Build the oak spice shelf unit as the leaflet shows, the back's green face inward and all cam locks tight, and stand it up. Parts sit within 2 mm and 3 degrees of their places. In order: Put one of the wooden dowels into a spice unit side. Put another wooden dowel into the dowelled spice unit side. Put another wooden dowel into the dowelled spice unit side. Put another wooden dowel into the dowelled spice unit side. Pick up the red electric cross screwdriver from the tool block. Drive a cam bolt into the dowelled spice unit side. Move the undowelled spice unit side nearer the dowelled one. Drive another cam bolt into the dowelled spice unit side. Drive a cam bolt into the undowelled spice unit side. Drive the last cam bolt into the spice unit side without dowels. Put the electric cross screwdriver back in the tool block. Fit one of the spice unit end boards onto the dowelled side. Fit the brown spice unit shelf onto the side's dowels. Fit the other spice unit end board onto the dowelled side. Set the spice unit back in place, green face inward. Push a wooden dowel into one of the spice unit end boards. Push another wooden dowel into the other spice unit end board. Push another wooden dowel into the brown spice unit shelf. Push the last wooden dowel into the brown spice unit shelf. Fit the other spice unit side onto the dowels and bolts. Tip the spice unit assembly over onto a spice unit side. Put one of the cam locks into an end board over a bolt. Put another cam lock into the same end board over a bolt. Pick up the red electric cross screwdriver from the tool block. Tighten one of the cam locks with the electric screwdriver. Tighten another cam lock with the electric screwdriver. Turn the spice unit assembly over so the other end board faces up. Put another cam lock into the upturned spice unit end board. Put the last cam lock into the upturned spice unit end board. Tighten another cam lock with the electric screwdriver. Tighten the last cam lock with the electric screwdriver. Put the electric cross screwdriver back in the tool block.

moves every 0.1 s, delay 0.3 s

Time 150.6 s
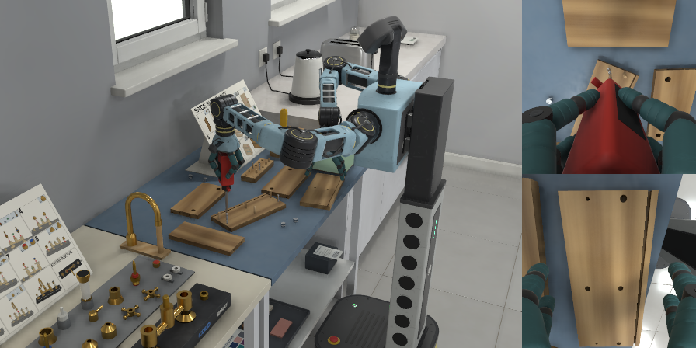C525 R559745768500600500595500469112t519434631i519566631m481566631r481434631e571669840 L472710697500600502411499545015t521516629i519484629m481484630r481519630e526667642

hold
hold
hold
Li500537476m500537475
hold
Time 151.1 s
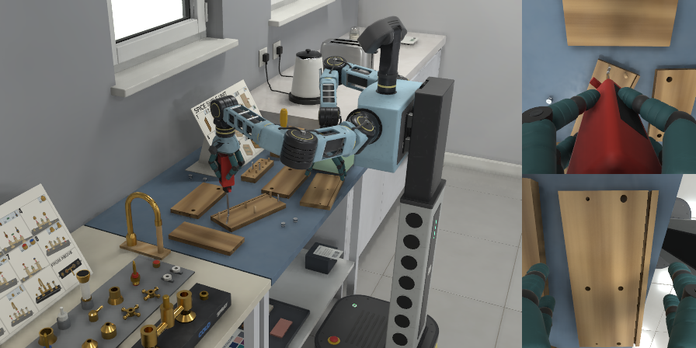C525 R559745768500600500595500469112t519434631i519566631m481566631r481434631e571669840 L472711697501600502410499544015t521516629i519484629m481484629r481519630e526667642

hold
hold
hold
hold
hold
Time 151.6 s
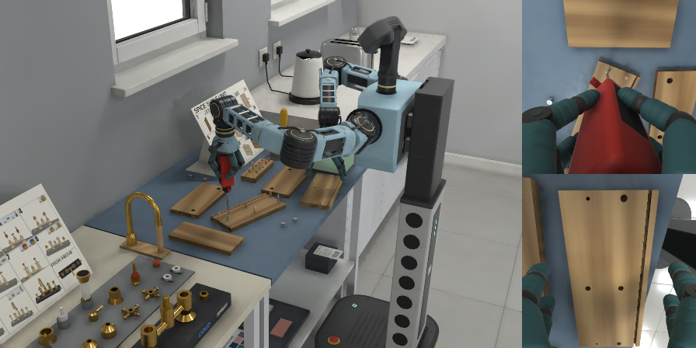C525 R559745768500600500595500469112t519434631i519566631m481566631r481434631e571669840 L472711696501600501410500544015t521516629i519484629m481484629r481519631e525667642

hold
L500499500
L501493500
L500487500
L501481500
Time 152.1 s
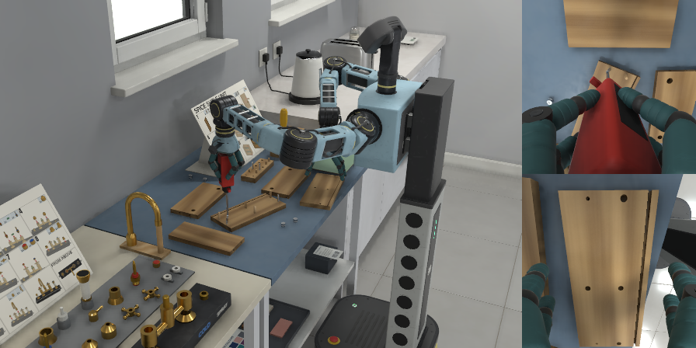C525 R559745768500600500595500469112t519434631i519566631m481566631r481434631e571669840 L472711696500600501410500544015t521516629i519484629m481484629r481519630e525667643

L503477500
L504475500
L502474500
L501477500
L501487500
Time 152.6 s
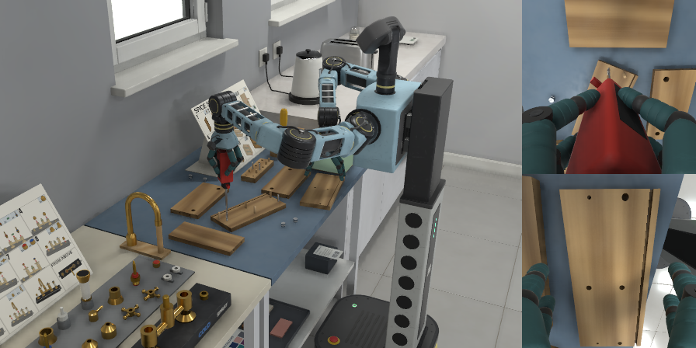C525 R558745767500600500595500469112t519434631i519566631m481566631r481434631e571669840 L471706696501600502411500545015t521516629i519484629m481484629r481519630e525666643

L502499501
L502509500
L502512500
L502509500
hold
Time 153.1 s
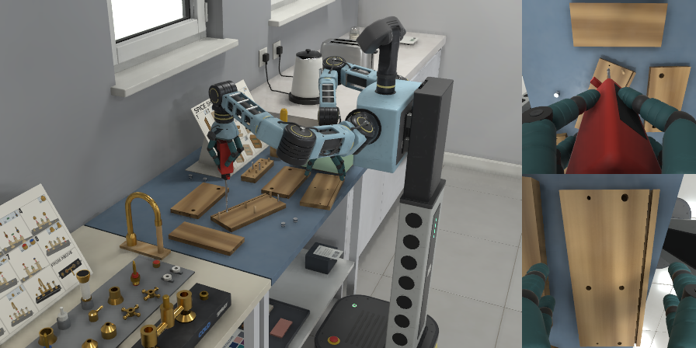C525 R558745768500600500595500469112t519434631i519566631m481566631r481434631e571669840 L472700696501600502411500545015t521516629i519484629m481484629r481519630e525664644

L502500501
hold
hold
hold
L501503501501500500500
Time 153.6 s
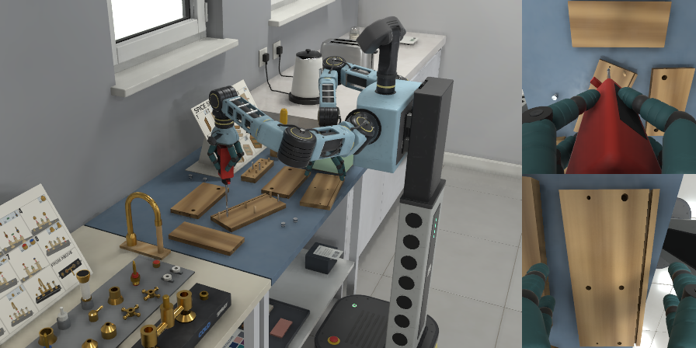C525 R558745767500600500595500469112t519434631i519566631m481566631r481434631e571669840 L472703696501600502411500545015t521516629i519484629m481484629r481519630e525665643

L501508501
L501513502
L501514502
L501512502
L501509501e501500499
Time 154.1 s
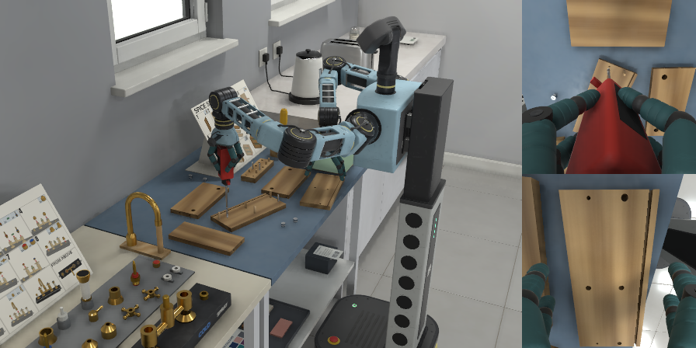C525 R558745768500600500595500469112t519434631i519566631m481566631r481434631e571669840 L472705696501600503411499545015t521516629i519484629m481484629r481519630e525666643

L501507501e500499500
L501505501e501500499
L502506500
L501508499
hold
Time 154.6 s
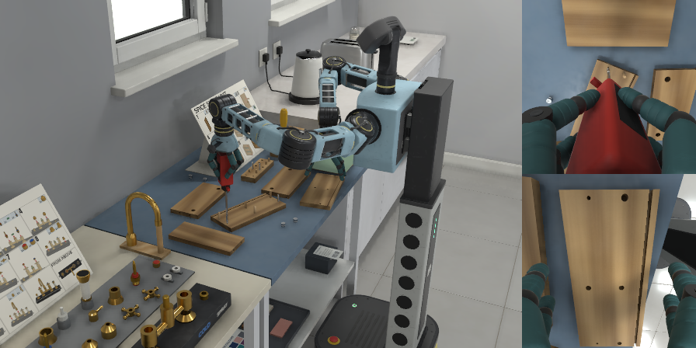C525 R558744768500600500595500469112t519434631i519566631m481566631r481434631e571669840 L471710697501600503411499545015t521516629i519484629m481484629r481519630e525667642

L500508499
hold
hold
hold
hold
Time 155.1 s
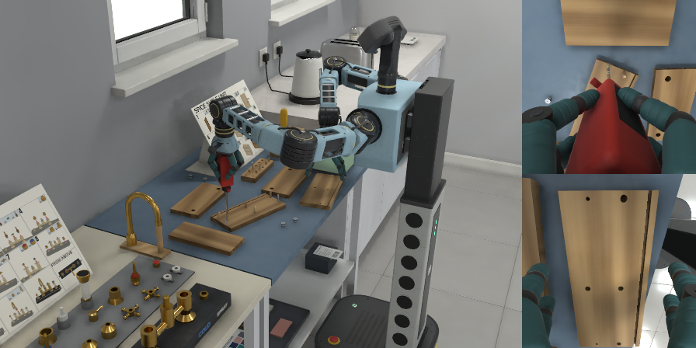C525 R559745768500600500595500469112t519434631i519566631m481566631r481434631e571669840 L471711697500600503411499545015t521516629i519484629m481484629r481519630e526667642

hold
hold
hold
hold
hold
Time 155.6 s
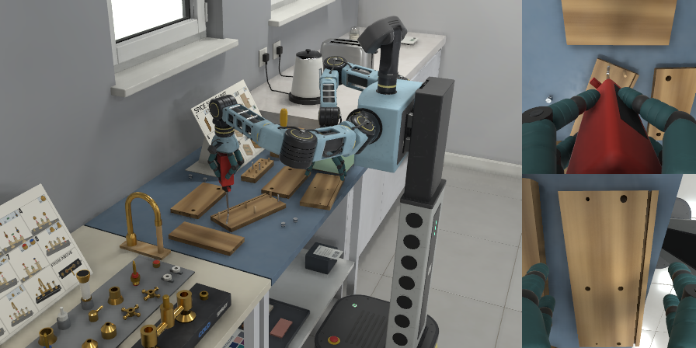C525 R559745768500600500595500469112t519434631i519566631m481566631r481434631e571669840 L472711697501600503411499545015t521516629i519484629m481484629r481519630e525667643

hold
hold
hold
L500500499
L500494499
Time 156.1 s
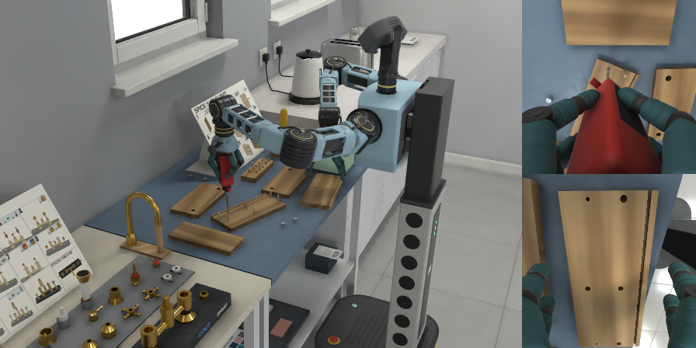C525 R559745768500600500595500469112t519434631i519566631m481566631r481434631e571669840 L472711697501600503411499545015t521516629i519484629m481484629r481519630e525667643

L500488499
L501482499
L503477500
L504475501
L503475500
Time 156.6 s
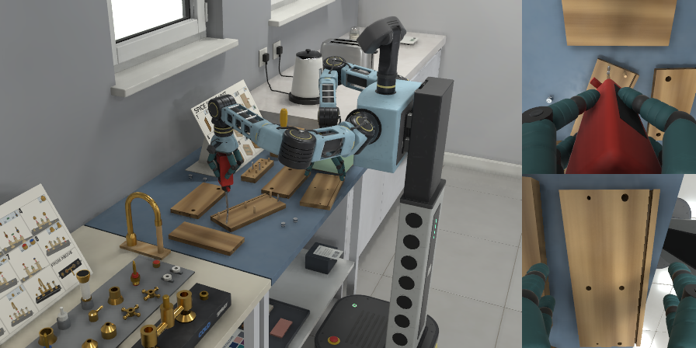C525 R558745767500600500595500469112t519434631i519566631m481566631r481434631e571669840 L471710697502600503411500545016t521516629i519484629m481484629r481519630e525667643

L502477500
L502487500
L502499500
L502508500
L502512500
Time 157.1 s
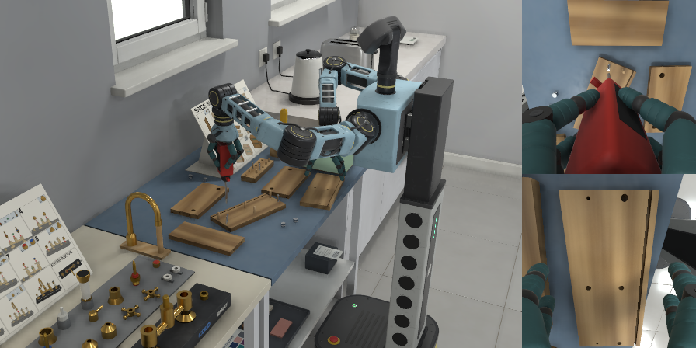C525 R558744768500600500595500469112t519434631i519566631m481566631r481434631e571669840 L471700696501600503411499545016t521516629i519484629m481484629r481519630e525664644

L502509500
hold
hold
L502499501
hold
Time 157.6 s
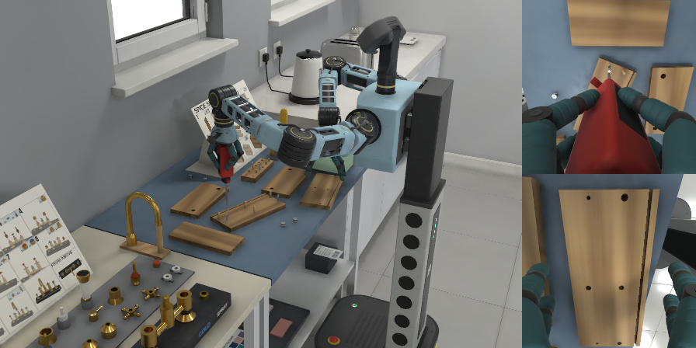C525 R558745767500600500595500469112t519434631i519566631m481566631r481434631e571669840 L472703696501600503411500545016t521516629i519484629m481484629r481519630e525665643

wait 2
L504498504498500501500e499495502
L506498507496500503500e498492504
L508498511494500504500e497492505
L510498514492500505500
L511499515492500505500
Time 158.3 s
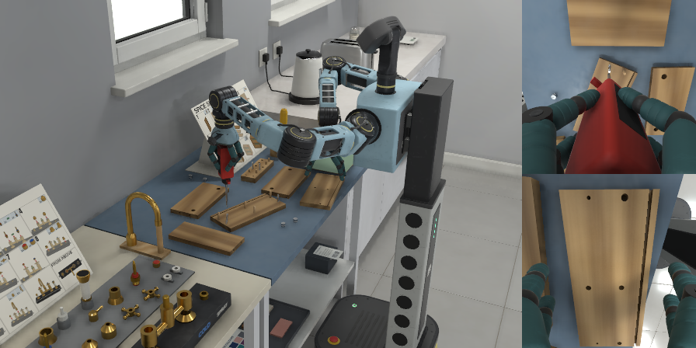C525 R558745767500600500595500469112t519434631i519566631m481566631r481434631e571669840 L472704697500600502411500545016t521516629i519484629m481484629r481519630e525665643

L511499515492500506500
L511500515492500505500
L511500514492500505500
L509501512494501504500
L507502509495501503500
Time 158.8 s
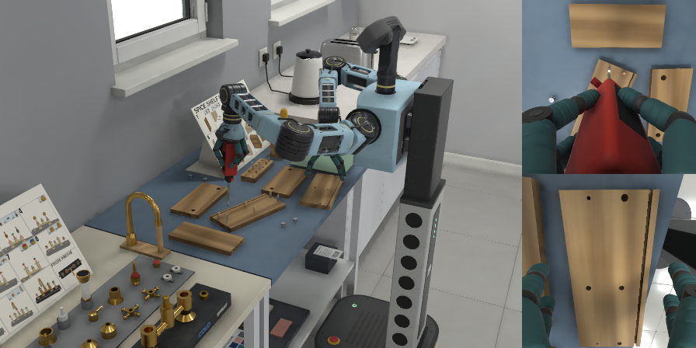C525 R558745768500600500595500469112t519434631i519566631m481566631r481434631e571669840 L475704702493599490411498545016t521516629i519484629m481484629r481519630e523662646

L505501505
hold
hold
hold
L501504500
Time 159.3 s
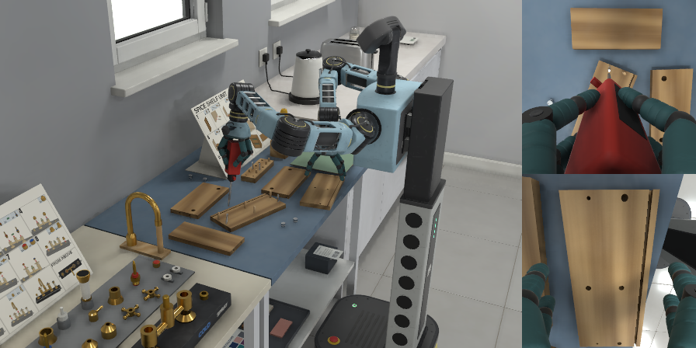C525 R558745768500600500595500469112t519434631i519566631m481566631r481434631e571669840 L478705706488598482411498546016t521516629i519484629m481484629r481519630e521660649

L500509499
L499513499
L499512498
L500510498
L500507499
L501505499
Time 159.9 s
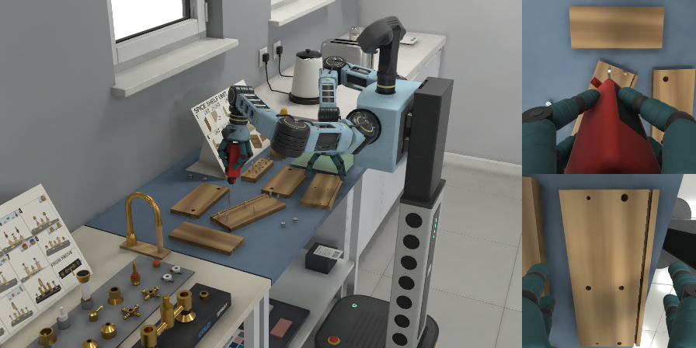C525 R558745768500600500595500469112t519434631i519566631m481566631r481434631e571669840 L477708706488598482411498546016t521516629i519484629m481484629r481519630e521661649

L501504499
hold
L501502500
hold
hold
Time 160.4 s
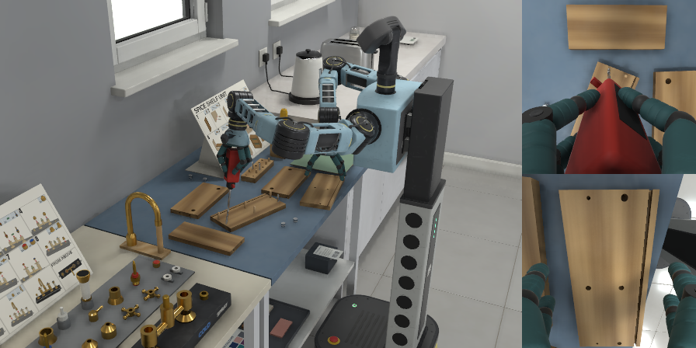C525 R558745768500600500595500469112t519434631i519566631m481566631r481434631e571669840 L477711705488598483411497546016t521516629i519484629m481484629r481519630e521662648

hold
hold
hold
hold
hold
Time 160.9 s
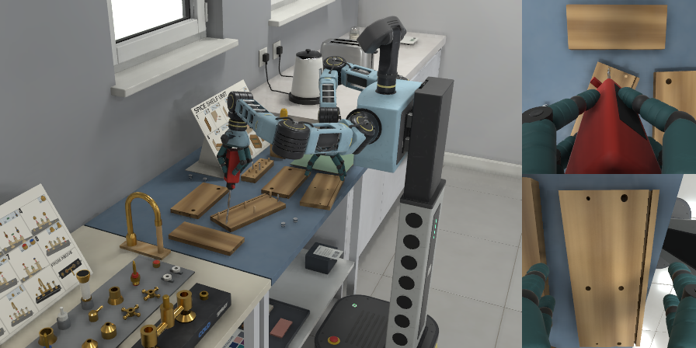C525 R558745768500600500595500469112t519434631i519566631m481566631r481434631e571669840 L477712705488598482411498546016t521516629i519484629m481484629r481519630e521662648

hold
hold
hold
hold
hold
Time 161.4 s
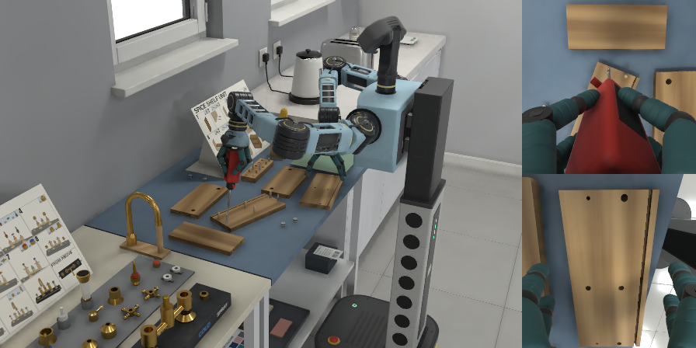C525 R558745768500600500595500469112t519434631i519566631m481566631r481434631e571669840 L477712705488598482411497546016t521516629i519484629m481484629r481519630e521662648

hold
hold
hold
hold
hold
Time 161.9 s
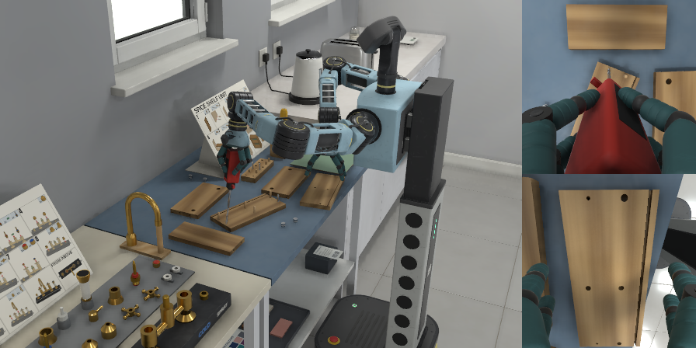C525 R558745768500600500595500469112t519434631i519566631m481566631r481434631e571669840 L477712705488598482411497546016t521516629i519484629m481484629r481519630e521662648

hold
hold
hold
hold
hold
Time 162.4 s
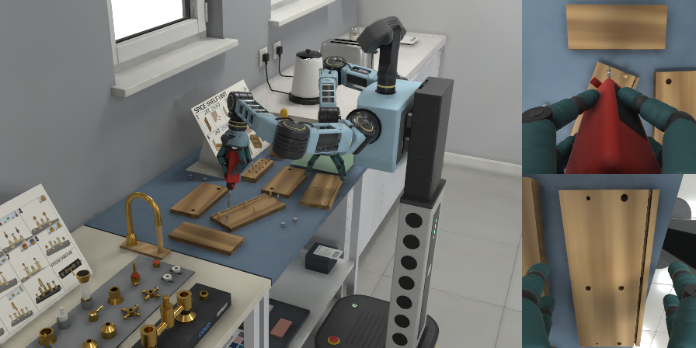C525 R558745768500600500595500469112t519434631i519566631m481566631r481434631e571669840 L477712705488598482411497546016t521516629i519484629m481484629r481519630e521662648

hold
hold
hold
hold
hold
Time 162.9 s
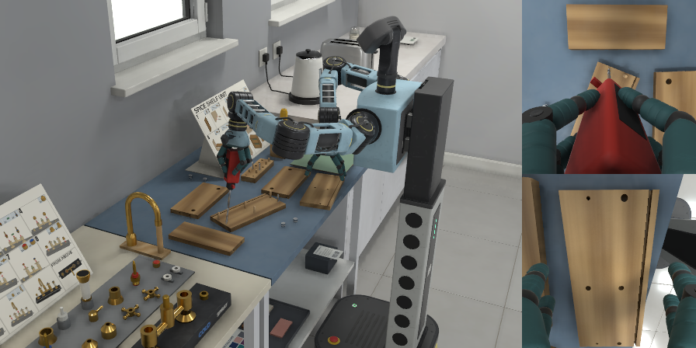C525 R558745768500600500595500469112t519434631i519566631m481566631r481434631e571669840 L477712705488598482411497546016t521516629i519484629m481484629r481519630e521662648

hold
hold
hold
hold
hold
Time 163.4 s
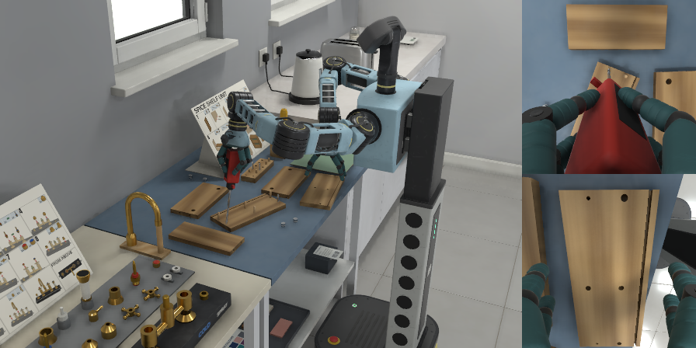C525 R558745768500600500595500469112t519434631i519566631m481566631r481434631e571669840 L477712705488598482411497546016t521516629i519484629m481484629r481519630e521662648

hold
hold
hold
hold
hold
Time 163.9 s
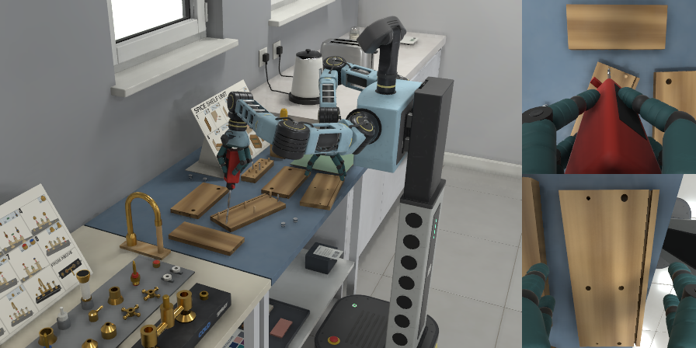C525 R558745768500600500595500469112t519434631i519566631m481566631r481434631e571669840 L477712705488598482411497546016t521516629i519484629m481484629r481519630e521662648

hold
hold
hold
hold
hold
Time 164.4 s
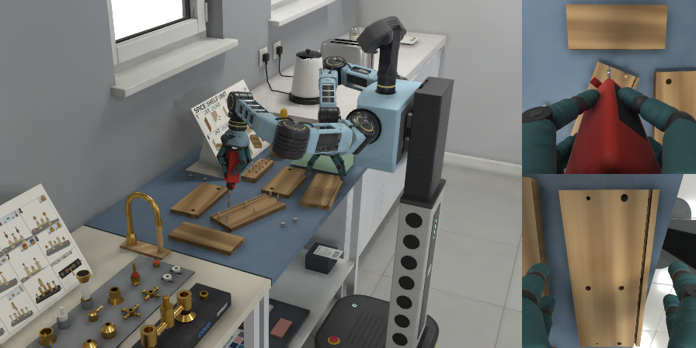C525 R558745768500600500595500469112t519434631i519566631m481566631r481434631e571669840 L477712705488598482411498546016t521516629i519484629m481484629r481519630e521662648

hold
hold
hold
hold
hold
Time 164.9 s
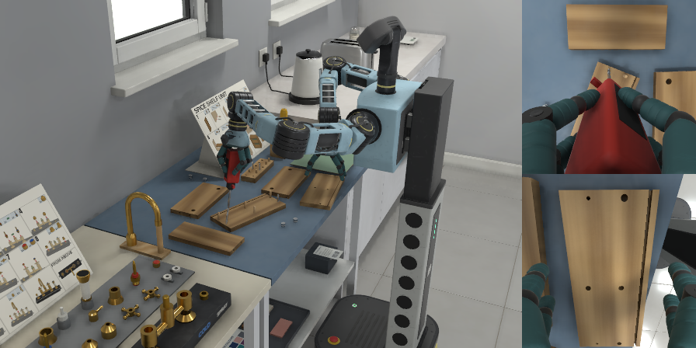C525 R558745768500600500595500469112t519434631i519566631m481566631r481434631e571669840 L477712705488598482411498546016t521516629i519484629m481484629r481519630e521662648

hold
hold
hold
hold
hold
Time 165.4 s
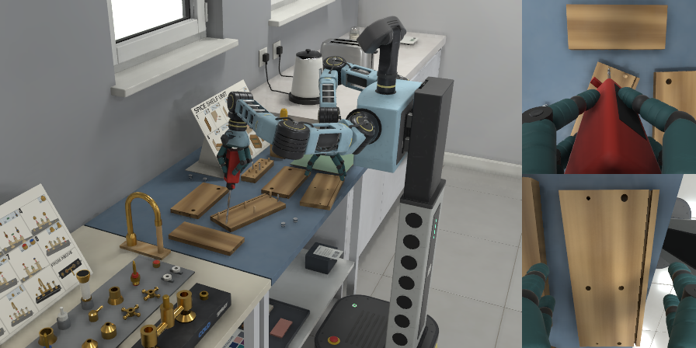C525 R558745768500600500595500469112t519434631i519566631m481566631r481434631e571669840 L477712705488598482411497546016t521516629i519484629m481484629r481519630e521662648

hold
hold
hold
hold
hold
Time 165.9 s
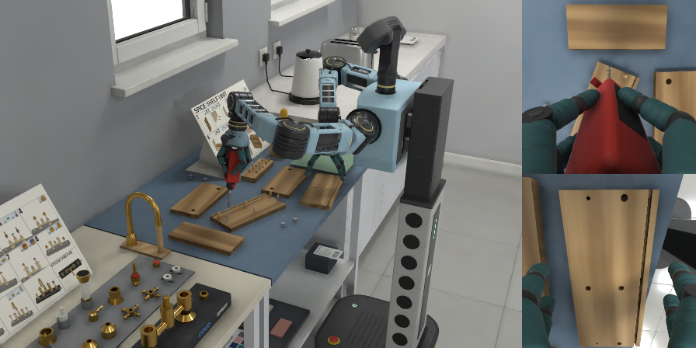C525 R558745768500600500595500469112t519434631i519566631m481566631r481434631e571669840 L477712705488598482411498546016t521516629i519484629m481484629r481519630e521662648

hold
hold
hold
hold
hold
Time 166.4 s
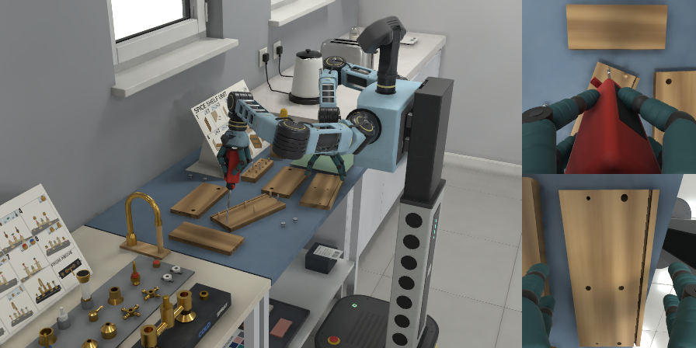C525 R558745768500600500595500469112t519434631i519566631m481566631r481434631e571669840 L477712705488598482411497546016t521516629i519484629m481484629r481519630e521662648

hold
hold
hold
hold
hold
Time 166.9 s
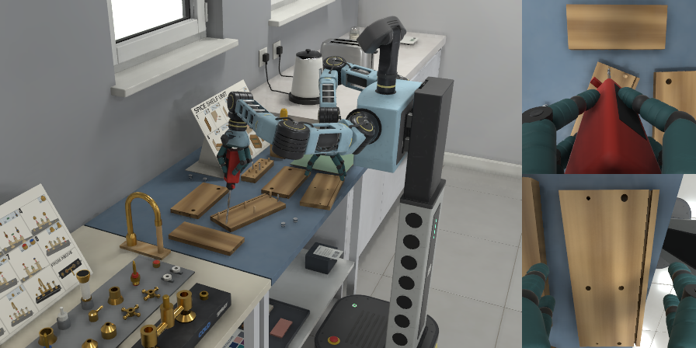C525 R558745768500600500595500469112t519434631i519566631m481566631r481434631e571669840 L477712705488598482411497546016t521516629i519484629m481484629r481519630e521662648

hold
hold
hold
hold
hold
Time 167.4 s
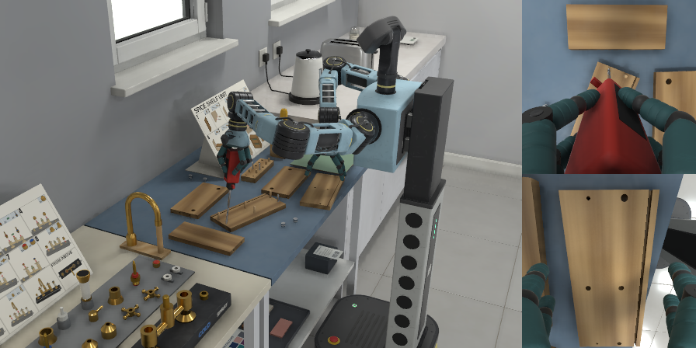C525 R558745768500600500595500469112t519434631i519566631m481566631r481434631e571669840 L477712705488598482411497546016t521516629i519484629m481484629r481519630e521662648

hold
hold
hold
hold
hold
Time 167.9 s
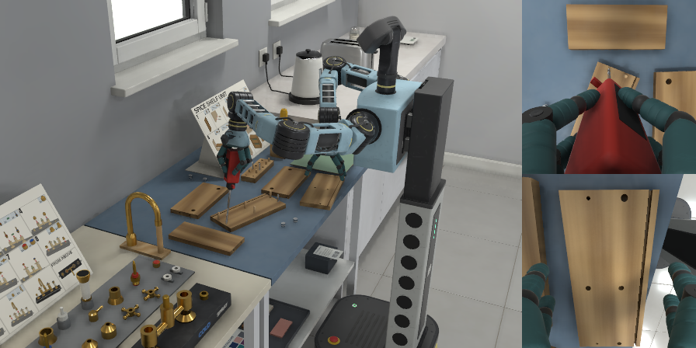C525 R558745768500600500595500469112t519434631i519566631m481566631r481434631e571669840 L477712705488598482411497546016t521516629i519484629m481484629r481519630e521662648

hold
hold
hold
hold
hold
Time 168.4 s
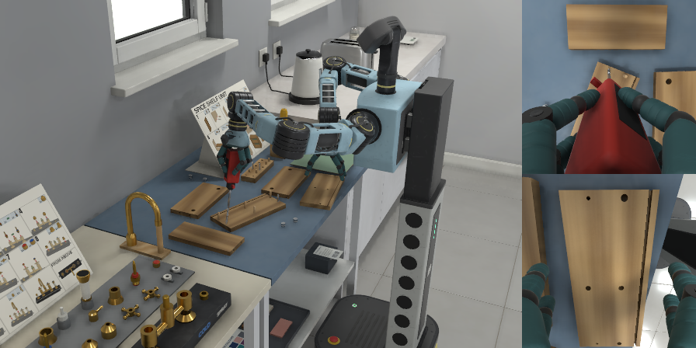C525 R558745768500600500595500469112t519434631i519566631m481566631r481434631e571669840 L477712705488598482411497546016t521516629i519484629m481484629r481519630e521662648

L500499498501500500500
L499499497502500499500
L498498495503500498500
L497498494504500498500
L496498492505500497500
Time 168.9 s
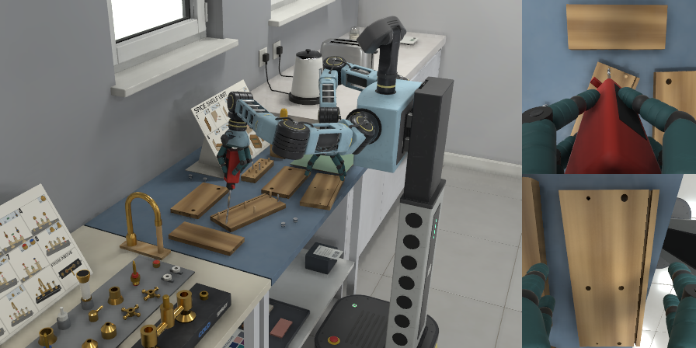C525 R558745768500600500595500469112t519434631i519566631m481566631r481434631e571669840 L477712705488598483411497546016t521516629i519484629m481484629r481519630e521662648

L496498491506500497500
L495498490506500497500
L494498489506500497500
L494498489506500496500
L495498489506500496500
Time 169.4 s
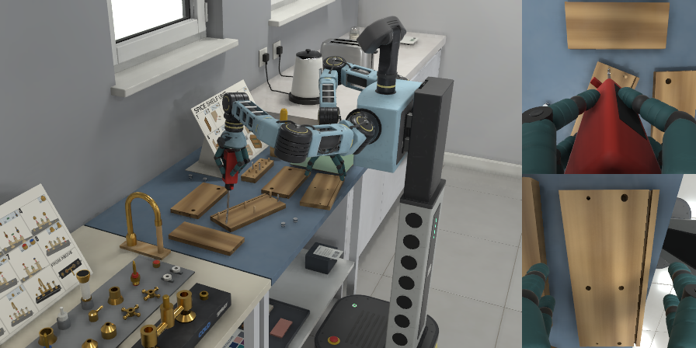C525 R558745768500600500595500469112t519434631i519566631m481566631r481434631e571669840 L475711702492599489411498545016t521516629i519484629m481484629r481519630e523664646

L495499490505500497500
L496499492504500498500
L497499493503500498500
L498499495503500499500
hold
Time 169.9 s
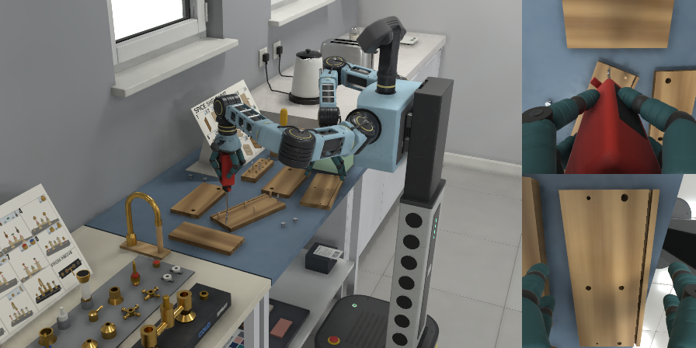C525 R558745768500600500595500469112t519434631i519566631m481566631r481434631e571669840 L472711698498600498411499545016t521516629i519484629m481484629r481519630e525666643

hold
hold
hold
hold
hold
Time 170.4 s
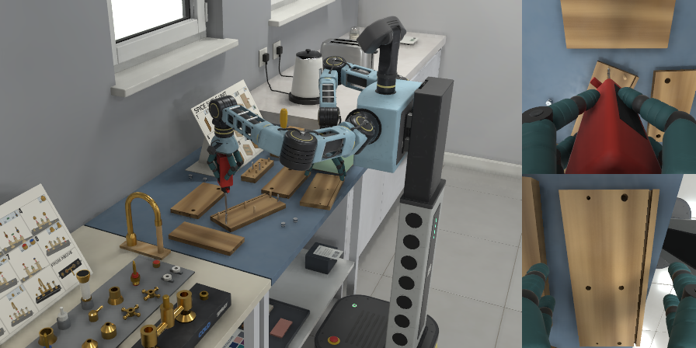C525 R558745767500600500595500469112t519434631i519566631m481566631r481434631e571669840 L471711696500600503411499545016t521516629i519484629m481484629r481519630e526667642

L501500499
hold
L501502499
L501503499
L501504500
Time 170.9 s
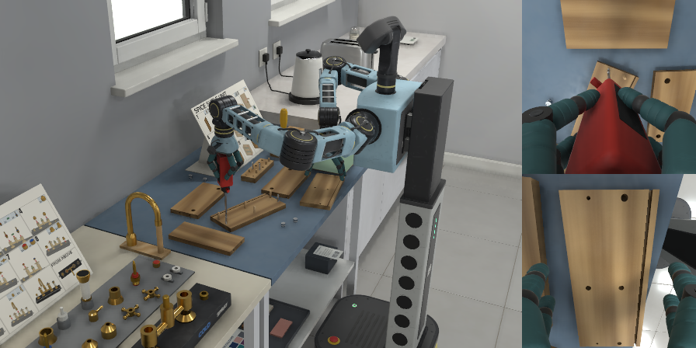C525 R558745768500600500595500469112t519434631i519566631m481566631r481434631e571669840 L471711696500600503411499545016t521516629i519484629m481484629r481519630e526667642

L501505500
L501505500
L501506500499500499500
hold
L501506500
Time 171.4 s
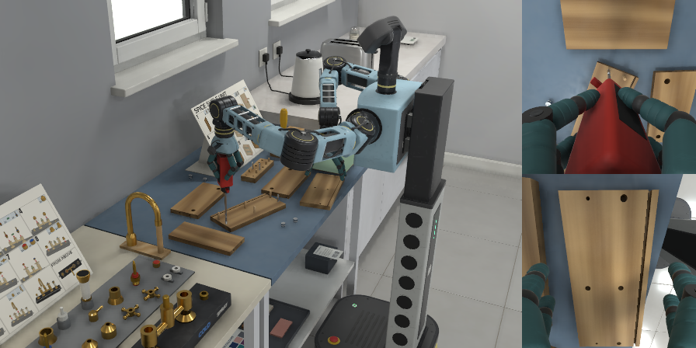C525 R559745768500600500595500469112t519434631i519566631m481566631r481434631e571669840 L471711695499600503411498545016t521516629i519484629m481484629r481519630e526667642

L501507500
L501507500500500500500
L501508499
hold
L501508499
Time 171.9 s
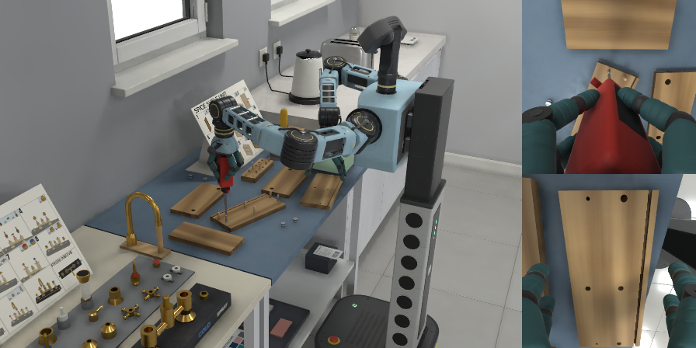C525 R559745768500600500595500469112t519434631i519566631m481566631r481434631e571669840 L471711696500600502411499545015t521516629i519484629m481484629r481519630e526667642

L500508500
L500509500
hold
L501509499
L501510499
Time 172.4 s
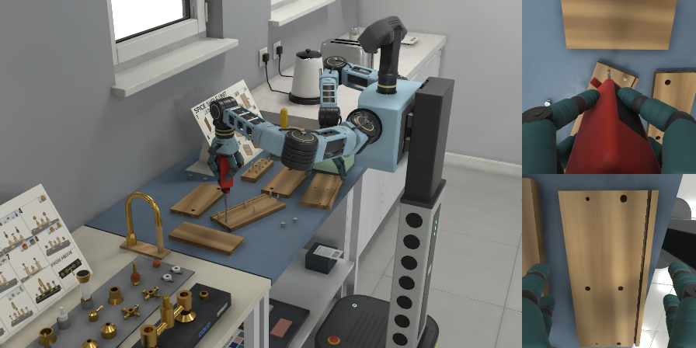C525 R559745768500600500595500469112t519434631i519566631m481566631r481434631e571669840 L471712696499600503410498544015t521516629i519484629m481484629r481519630e526668642

hold
L500510499
L500510499
L500511499
hold
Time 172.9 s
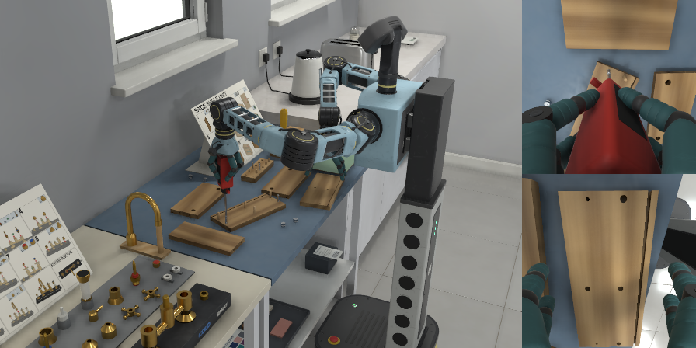C525 R559745768500600500595500469112t519434631i519566631m481566631r481434631e571669840 L471712696499600502410498544015t521515629i519484629m481484629r481519630e526668642

hold
hold
hold
hold
hold
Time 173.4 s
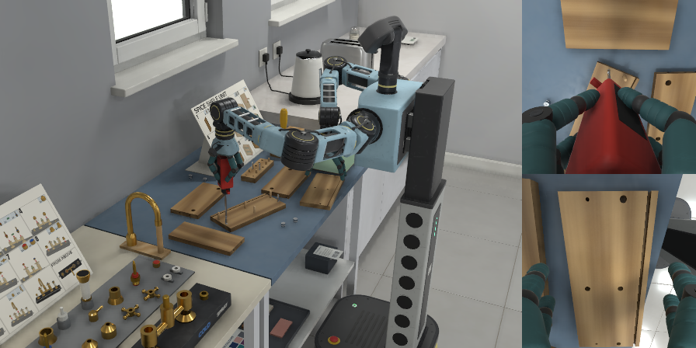C525 R559745768500600500595500469112t519434631i519566631m481566631r481434631e571669840 L471712696499600502410498544015t521515628i519484629m481484629r481519630e526668642

hold
hold
hold
L500509499
hold
